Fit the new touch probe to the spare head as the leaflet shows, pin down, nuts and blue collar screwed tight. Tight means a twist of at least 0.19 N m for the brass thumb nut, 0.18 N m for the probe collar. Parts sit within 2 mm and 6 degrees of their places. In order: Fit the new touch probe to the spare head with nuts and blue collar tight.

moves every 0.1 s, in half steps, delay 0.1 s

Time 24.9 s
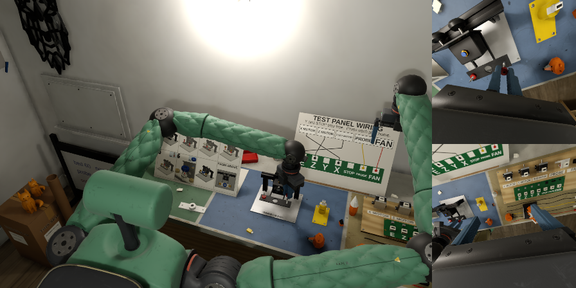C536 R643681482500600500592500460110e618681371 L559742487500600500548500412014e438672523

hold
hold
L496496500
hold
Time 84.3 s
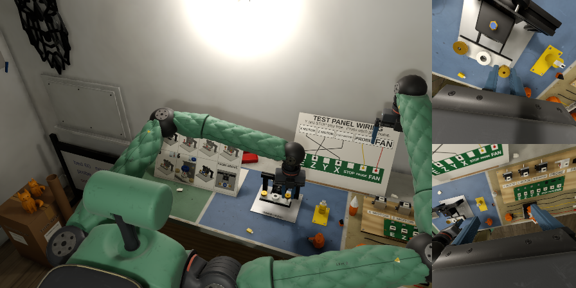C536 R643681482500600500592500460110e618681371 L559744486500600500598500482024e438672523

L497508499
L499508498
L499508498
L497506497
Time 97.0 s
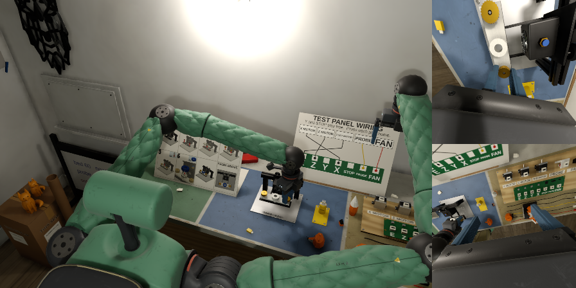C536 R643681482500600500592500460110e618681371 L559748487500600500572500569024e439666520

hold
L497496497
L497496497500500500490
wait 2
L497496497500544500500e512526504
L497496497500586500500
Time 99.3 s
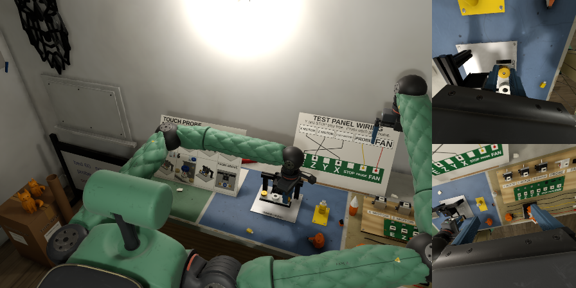C536 R643681482500600500592500460110e618681371 L559748487500600500422500437023e439694530

L499496496500606500500e514528497
L499496496500606500500
L497496497500608500500e514526497
L497496497500606500500
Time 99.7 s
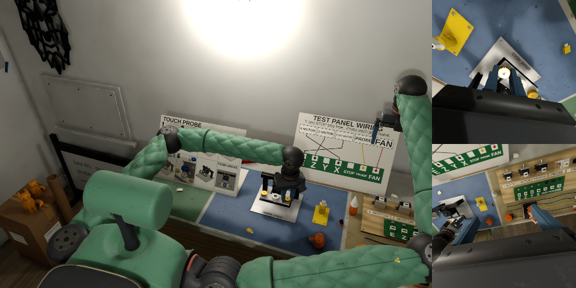C536 R643681482500600500592500460110e618681371 L559748487500600500400500509023e439698530

L497496497500606500500e515520494
L497496497500608500500
L497496497500604500500
L497496497500606500500e516524496
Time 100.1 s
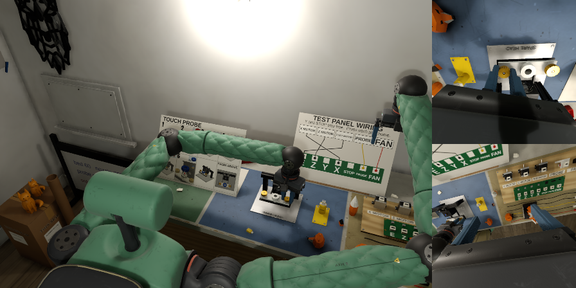C536 R643681482500600500592500460110e618681371 L559749487500600500436500577023e440702530

L497496497500606500500
L497496497501598502510e514514492
L497496497501566502500
L497496497500520500500
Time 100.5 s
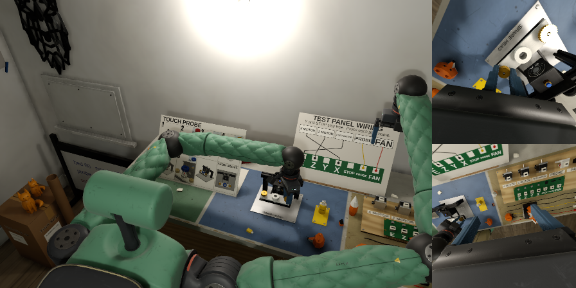C536 R643681482500600500592500460110e618682371 L559749486500600500496500600033e440704530

L497496499500462500500
L497498499500418500500e511496494
L497498499500396500500
L497496499500394500500e509492495
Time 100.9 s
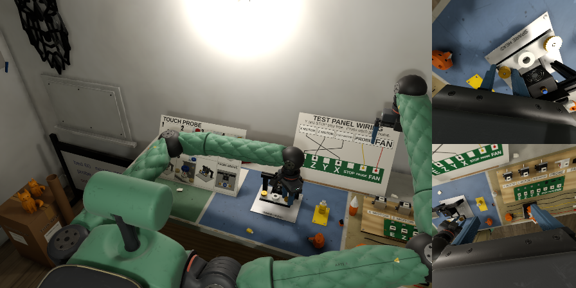C536 R643681482500600500592500460110e618681371 L559748486500600500450500587033e440702530

L497498499500392500500
L497496499500394500500e507494495
L497498499500396500500
L497496499500394500500e508488493
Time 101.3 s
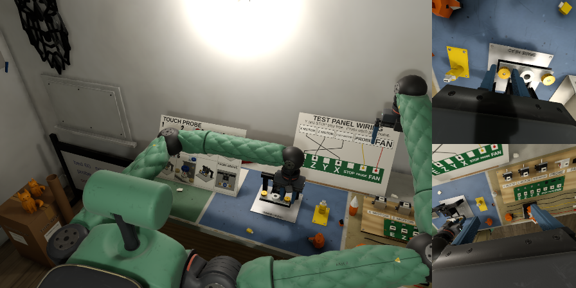C536 R643681482500600500592500460110e618681371 L559749486500600500403500526033e440699530

L497496499500394500500
L497496499502394499500
L497498497500394500500e510488492
L497496497500394500500
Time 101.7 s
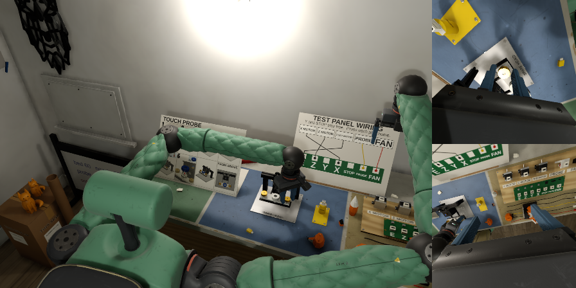C536 R643681482500600500592500460110e618681371 L559749486500600500413500450033e439695530

L497494499500394500500e509482490
L497496499500394500500
L497498499500394500500
L497496499500394500500e510488492
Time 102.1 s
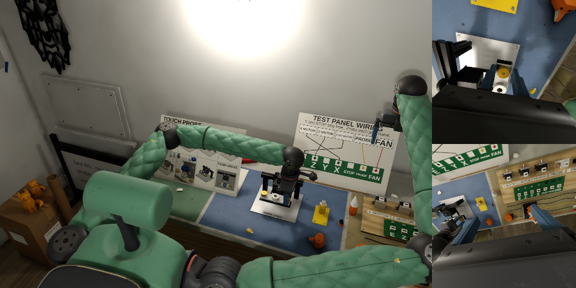C536 R643681482500600500592500460110e618681371 L559749486500600500475500403033e439691529

L497496499500394500500
L497496499500396500500e508478488
L497498499500396500500
L497496499500396500500
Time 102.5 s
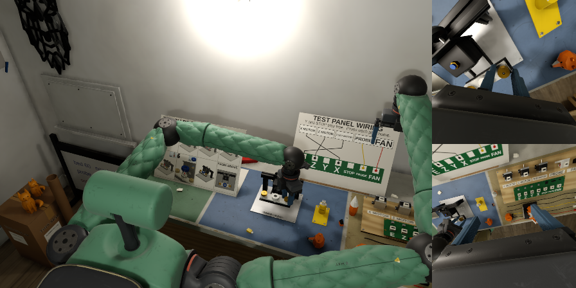C536 R643681482500600500592500460110e618681371 L559749486500600500550500414033e439684527

L497496499500392500500e510480488
L497496499502396499500
L497496497502394499500e511476485
L497496497499396498500
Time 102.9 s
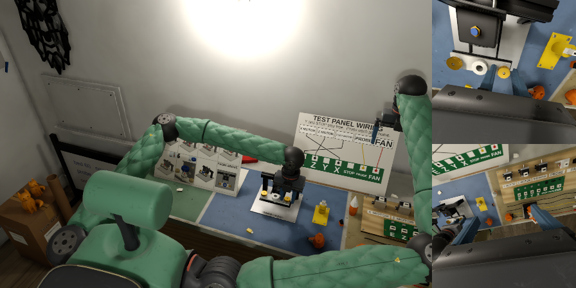C536 R643681482500600500592500460110e618681371 L559749486499600500597501474033e439678525

L497496499499392498500e511474483
L498498501500394500500
L497496499500394500500e515470477
L497496499500402500484
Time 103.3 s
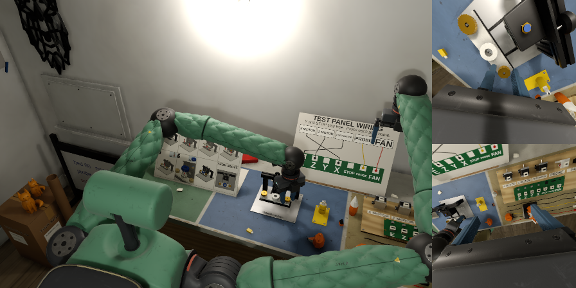C536 R643681482500600500592500460110e618681371 L559749486500600500586500551033e439670521

L497496499500438500500
L497496497
hold
hold
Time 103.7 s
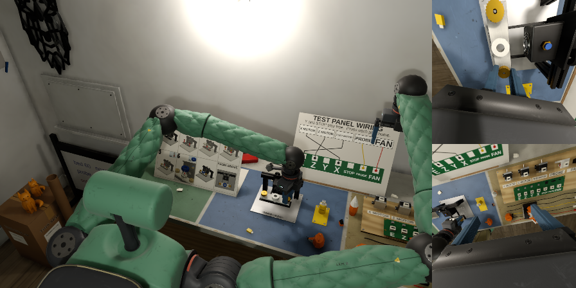C536 R643681482500600500592500460110e618681371 L559749487500600500569500572024e439667520

hold
L497496497500500500490
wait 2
L497496497500544500500e513528506
L497496497500588500500
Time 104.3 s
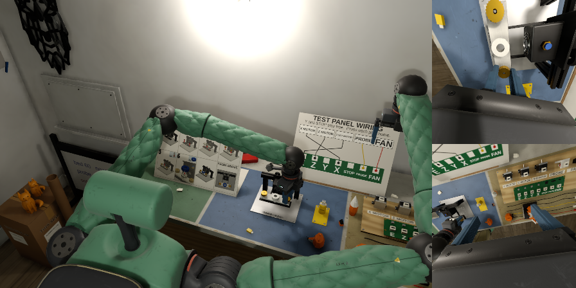C536 R643681482500600500592500460110e618681371 L559749487500600500577500563024e439668521

L497496497499606498500e511552517
L497496497499608498500
L497496497500606500500e513550512
L497496497500606500500
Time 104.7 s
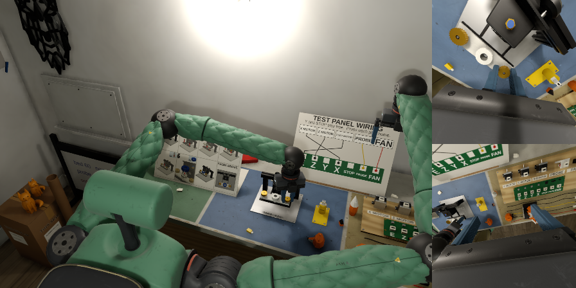C536 R643681482500600500592500460110e618681371 L559749487500600500600500492024e438676524

L497496497500610500500e512550510
L497496497498606501500
L497496497498606501500e515544505
L497496497498608501500
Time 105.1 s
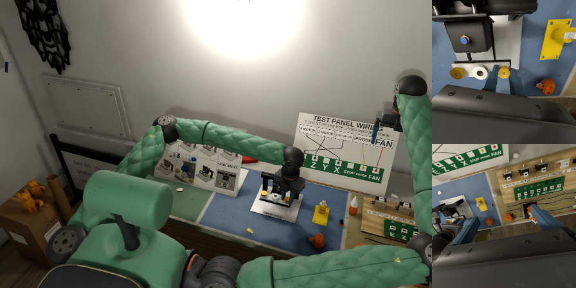C536 R643681482500600500592500460110e618681371 L559749487500600500571500430024e438682527

L497496497500608500500e514540503
L497496497500608500500
L499496496500608500500e515536501
L499496496500608500500
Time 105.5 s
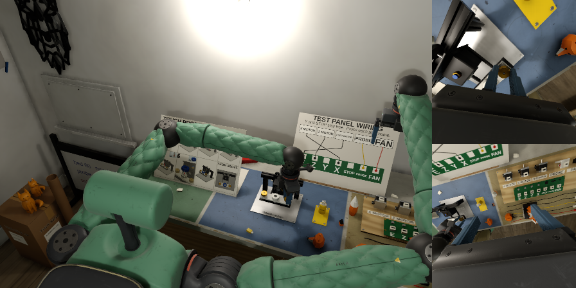C536 R643681482500600500592500460110e618681371 L559749487500600500490500401024e439690529

L499496496500606500500e515532499
L497496497500608500500
L497496497500604500500e515530499
L497496497500608500500
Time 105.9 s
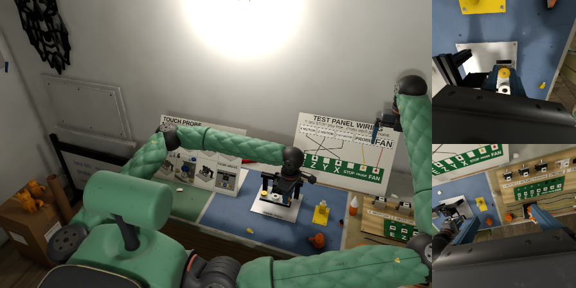C536 R643681482500600500592500460110e618681371 L559749487500600500430500429024e439694529

L499496496500608500500e514528497
L499496496500602500500
L499496496500590500500
L497496497500572500500e515516494
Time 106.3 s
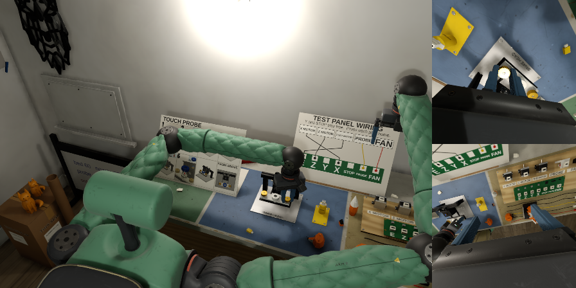C536 R643681482500600500592500460110e618681371 L559749487500600500400500504024e440699530

L497496497500564500500
L497496497498562501500
L497496497498562501500
L497496497500558500500e513514495
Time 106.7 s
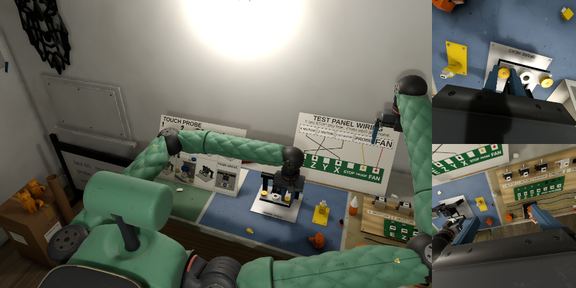C536 R643681482500600500592500460110e618681371 L559749486500600500412500547024e440701530

L497496499500546500500
L499496498500530500500
L499496498500522500500
L497496499500492500500
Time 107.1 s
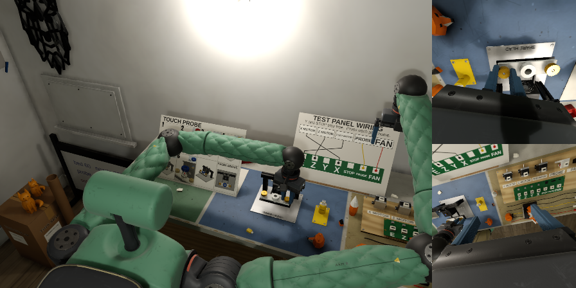C536 R643681482500600500592500460110e618681371 L558749486499600500426500568023e440702530

hold
hold
hold
hold
L497496499500512500500
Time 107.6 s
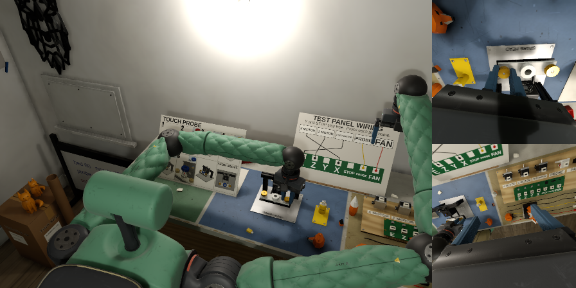C536 R643681482500600500592500460110e618681371 L559749486499600500422500563023e440702530

L497496499500526500500
L497496499500522500500
hold
hold
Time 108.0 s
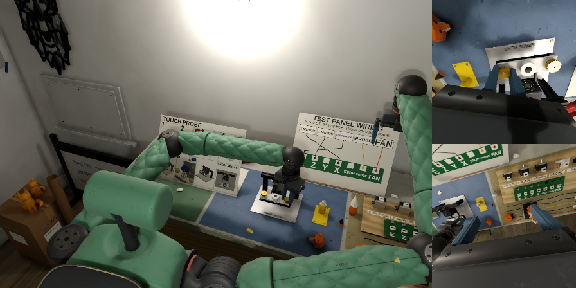C536 R643681482500600500592500460110e618681371 L559749487499600500430500572023e440703530

L497496499502502499510
hold
hold
L497498497
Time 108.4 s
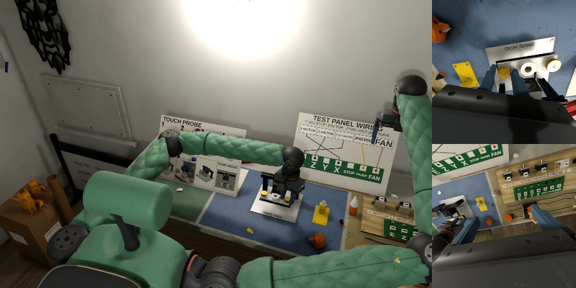C536 R643681482500600500592500460110e618681371 L559749487499600500431499572033e440702530

hold
hold
hold
R480516499500500500460 L497468499e508488493
R462538502500500500460 L490442502499498498525e502474495
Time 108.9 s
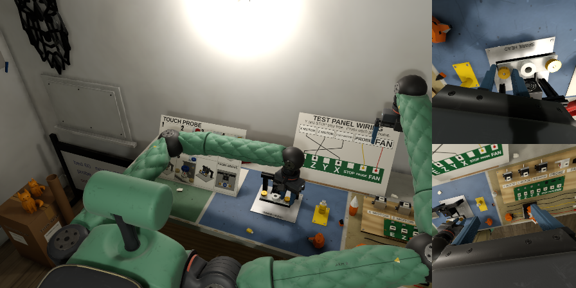C536 R643681482500600500592500460110e618682370 L558748486499600500431499572033e440701530

R446558503500500500460 L457442512499484498500e473478512
R436568505500500500460 L420462526500470500500e439490532
R432574506500500500460 L400482536500462500500e421496539
R433578508500500500463 L393490538498460501500e410502540
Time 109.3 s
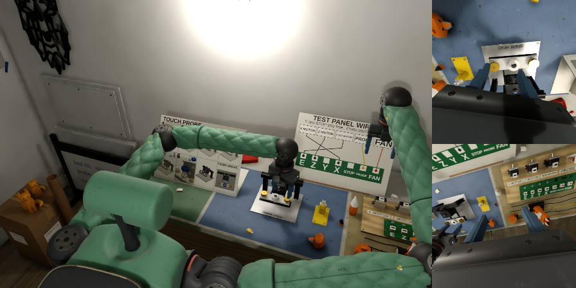C536 R631695483500600500592500460055e620689367 L547739490500600501421500561058e426696536

R436576505 L396496535498462501500e411504536
R436574505 L397500533500462500500e410504532
R435576503 L395502533500462500500e406508529
R433576504 L394502536499460503500e405508525
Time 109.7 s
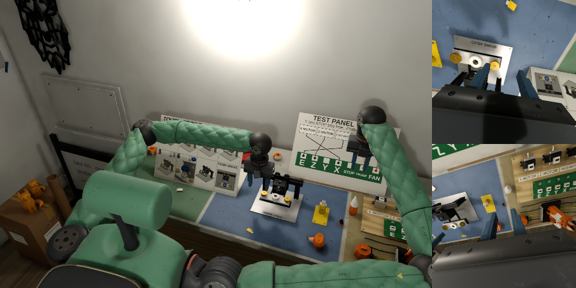C536 R619710484501600500592499460029e621694364 L528738497501600500408501539058e410695542

R434574506 L392502537499460503500e401504520
R436576505 L392500537500462500500
R436576505 L394500536500462500500
R440574506 L396500535499462503500
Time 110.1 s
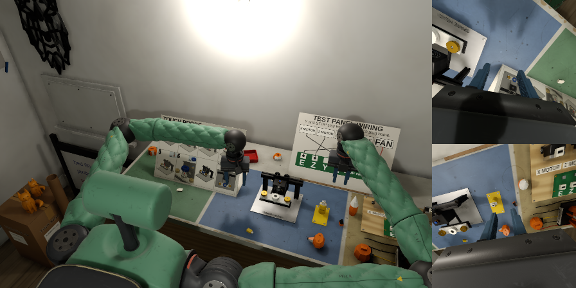C536 R604730486501600500592499460029e622700364 L502739506501600500400501507058e380696547

R456568504 L396502535499462503500e396504503
R475558501 L394502536500462500500e390502497
R487540499 L396500535500462500500e390506492
R495526498 L396500535501462502500e395510488
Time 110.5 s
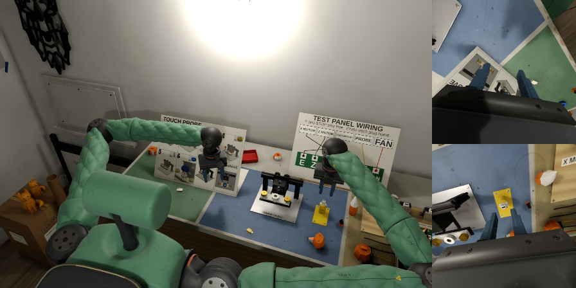C536 R596744487500600500592500460029e622703364 L480740514501600500402501479058e355696547

R497512499 L394498536501460502500e391510484
L396500535500462500500e395512478
L392500537500462500500e389512472
L391502535500462500500e397512466
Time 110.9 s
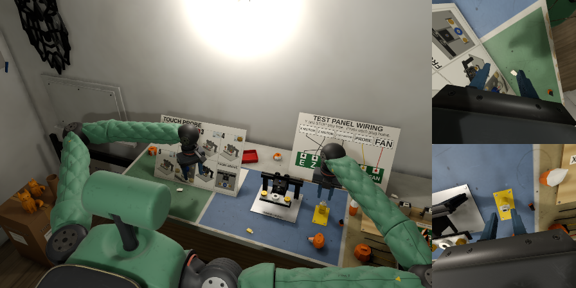C536 R595747487500600500592500460029e622703364 L457741522501600500413501451058e330698541

Re502502510 L396500535501462502500e399510464
L396500535499462503500e403514460
L394500536498462501500e401514452
L396502535500462500500
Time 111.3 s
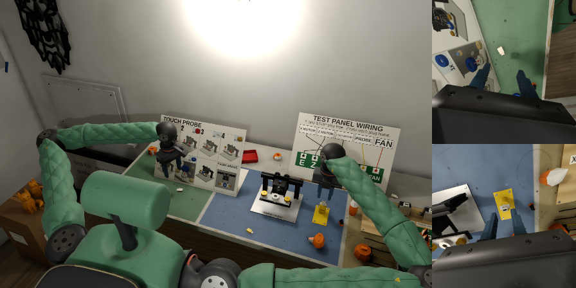C536 R596747487500600500592500460029e622704364 L435741530500600500430500428058e306700531

L396502535500462500500
L396502535501462502500
L392504537501460502500
L396510535500462500500e424520439
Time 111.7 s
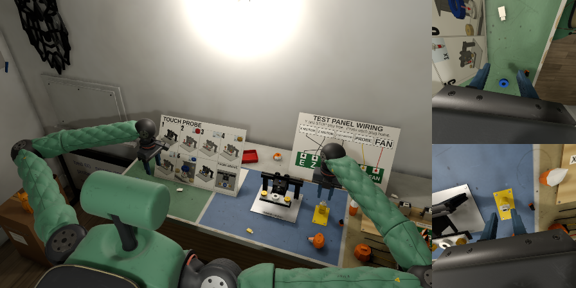C536 R595747487500600500592500460029e622704364 L412742538500600500454500411058e286704518

L403528532500462500500e431520441
L416548527501462502500e445526450
R499498498 L441560520501468502500e464526467
L469558509500476500500
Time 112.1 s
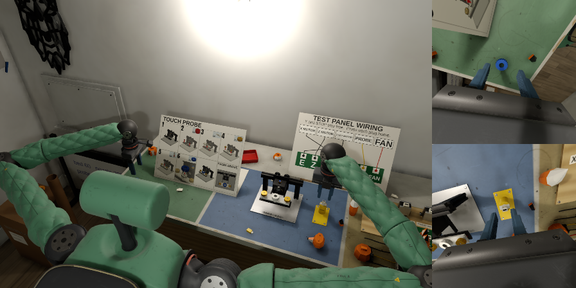C536 R595747487500600500592500460029e622705364 L393750544500600500480500402058e273709506

L488544502502486499500
L494532500
L497514499
L499502498500500500500
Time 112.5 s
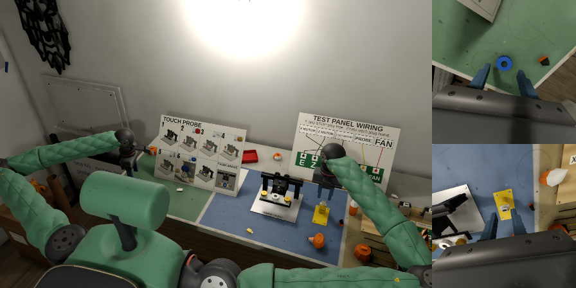C536 R596747487500600500592500460029e622705364 L391759545500600501489500401058e271712504

hold
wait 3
R499496498
L499498498
hold
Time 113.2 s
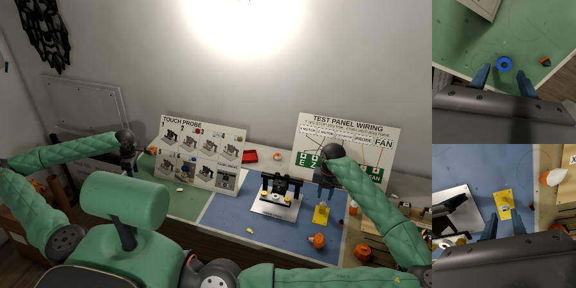C536 R596747487500600500592500460029e622705364 L391759545500600500489500401058e272712504

hold
hold
R499518498
R501538497
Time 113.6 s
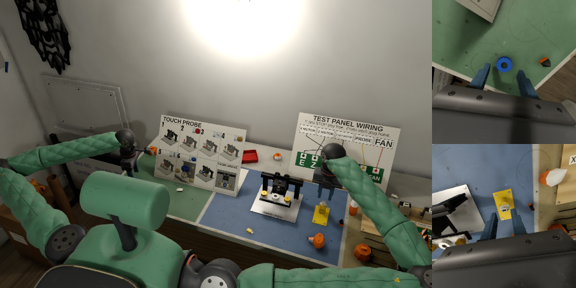C536 R596748487500600500592500460029e622705364 L391759545500600500489500401058e272712505

R500540496
R499526498502498499500
R497510499
R497500499500500500500 L497498499
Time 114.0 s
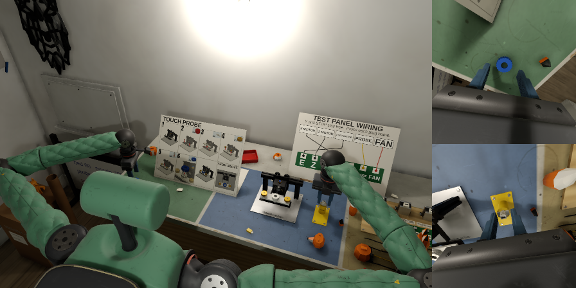C536 R596755486500600500592500461029e622707363 L391759545500600500489500401058e272712505

R497496499
R497496499500500500479
hold
hold
hold
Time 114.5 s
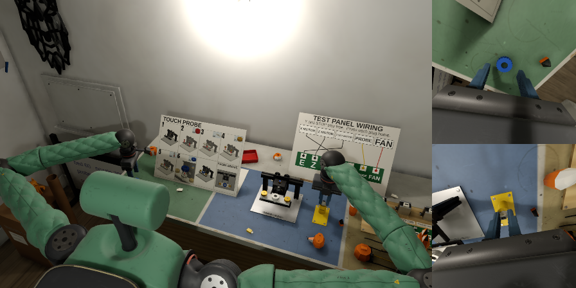C536 R596755487500600500592500461011e622707363 L391759545500600500489500401058e272712505

hold
R499498498500500500496
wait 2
R497476499
R497454499
R499438496
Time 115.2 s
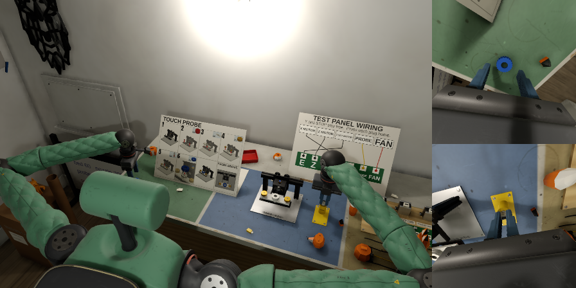C536 R596752487500600500592500461011e622706363 L391759545500600500489500401058e272712505

R495432498
R478426500
R456422504
R432436507
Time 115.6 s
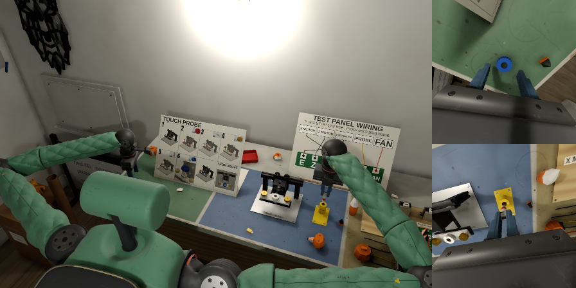C536 R595740487500600500592500461011e622704364 L391759545500600500489500401058e272712505

R415452507
R407468508
R405476508e495454549
R402480507e493450550
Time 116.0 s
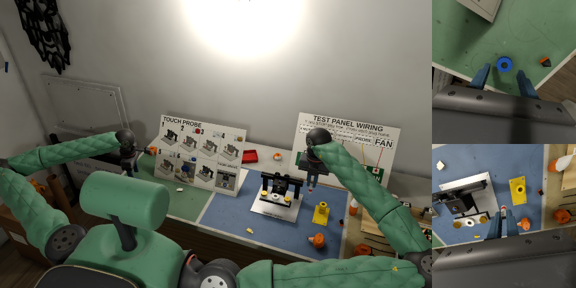C536 R578730488500600500592500461011e622697372 L391759545500600500489500401058e272712505

R401482505e492454552
R407484508e491458555
R413488507e487454556
R433504504
